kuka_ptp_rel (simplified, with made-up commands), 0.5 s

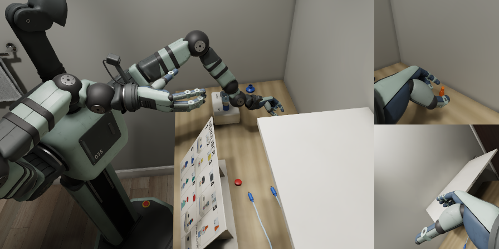R joints 145 22 94 120 64 27 85, 428 85 1379, 39 92 -2, 91 -39 -11, 81, tips 13 -10 103, 18 89 104, 3 90 105, -11 90 102. L joints 123 47 -11 92 -3 40 48, 555 560 914, 81 -9 -58, -11 -99 0, 20, tips 13 -16 104, 13 -61 105, 5 -37 62, -8 -34 55. Torso joints 746. Base. Camera 717 -341 1755, -42 57 -70, 87 48 -12

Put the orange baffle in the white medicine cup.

R: PTP_REL {A1 0.01, A2 0.24, A3 0.04, A4 0.21, A5 0.01, A6 -0.02, A7 0.02}
L: PTP_REL {A1 -17.20, A2 -0.29, A3 13.45, A4 -16.49, A5 9.35, A6 -3.39, A7 9.20}
L: GRIP(23.7)
